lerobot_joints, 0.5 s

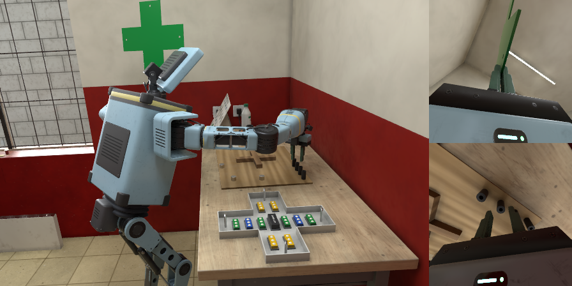R joints 106 52 -77 68 -97 96 6, 583 -445 73, 0 0 -100, 16 -99 0, 35. L joints 53 -11 25 137 -58 24 132, 345 343 477, 7 3 100, -87 -49 8, 4. Torso joints 440. Base. Camera -624 -1240 635, 62 72 -32, 75 -66 -5
{"right_j1.pos": 105.9, "right_j2.pos": 52.0, "right_j3.pos": -76.8, "right_j4.pos": 68.2, "right_j5.pos": -97.1, "right_j6.pos": 95.8, "right_j7.pos": 6.2, "right_grip.pos": 32, "left_j1.pos": 53.2, "left_j2.pos": -10.6, "left_j3.pos": 24.7, "left_j4.pos": 137.4, "left_j5.pos": -58.5, "left_j6.pos": 23.8, "left_j7.pos": 132.1, "left_grip.pos": 4, "t1.pos": 440.1, "forward.pos": 0.0, "left.pos": 0.0, "turn_left.pos": 0.0}

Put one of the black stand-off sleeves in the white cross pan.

{"right_j1.pos": 103.5, "right_j2.pos": 52.1, "right_j3.pos": -77.1, "right_j4.pos": 68.1, "right_j5.pos": -97.6, "right_j6.pos": 93.2, "right_j7.pos": 6.1, "right_grip.pos": 32, "left_j1.pos": 53.3, "left_j2.pos": -10.3, "left_j3.pos": 24.6, "left_j4.pos": 137.4, "left_j5.pos": -58.6, "left_j6.pos": 23.7, "left_j7.pos": 132.3, "left_grip.pos": 0, "t1.pos": 440.1, "forward.pos": 0.1, "left.pos": -0.1, "turn_left.pos": 0.0}
